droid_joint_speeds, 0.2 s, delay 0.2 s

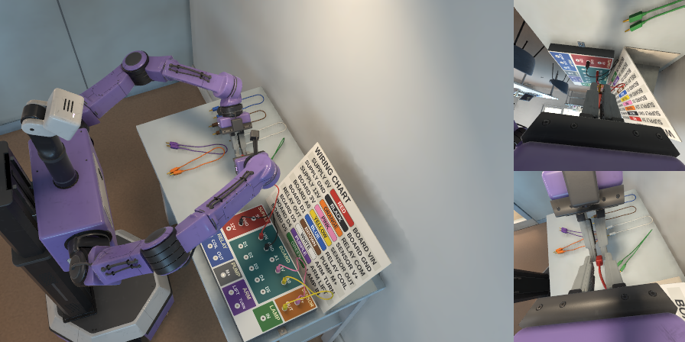R joints 140 23 41 79 23 -73 127, 558 -37 212, 0 71 -70, 100 1 1, 22. L joints 104 30 95 78 -28 -82 -19, 558 -8 194, 0 -71 -71, 100 0 0, 10. Torso joints 554. Base. Camera 256 -811 1454, 22 49 -84, 95 -32 6

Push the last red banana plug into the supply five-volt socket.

[-0.01, -0.01, 0.00, -0.02, 0.00, -0.01, 0.00, 1.00, 0.00, 0.00, 0.00, 0.00, 0.00, 0.00, 0.00, 1.00, 0.000, 0.000, 0.000, 0.00]
